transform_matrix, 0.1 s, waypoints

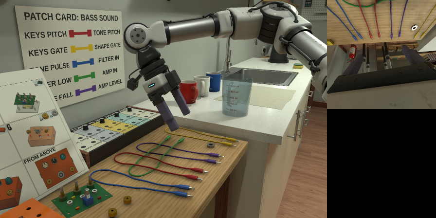R 641 -27 115, -49 -12 -87, 23 -97 0, 110. Base. Camera 339 546 342, 50 -81 -30, -85 -52 0
matrix: 0.843 0.230 -0.486 0.641 0.197 -0.973 -0.118 -0.027 -0.500 0.004 -0.866 0.115; gripper: 0.110
base: 0.000 0.000 0.000

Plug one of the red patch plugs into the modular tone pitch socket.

matrix: 0.843 0.231 -0.485 0.641 0.199 -0.973 -0.118 -0.028 -0.499 0.003 -0.866 0.106; gripper: 0.070
